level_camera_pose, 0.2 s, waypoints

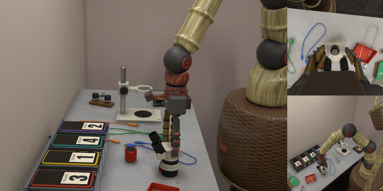R 108 545 1005, 1 100 1, 12 1 -99, 74. Camera 651, 1 35 94, 100 -3 0
R527636501501600501512501401074

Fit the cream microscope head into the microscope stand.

R527639501501600501512501401074
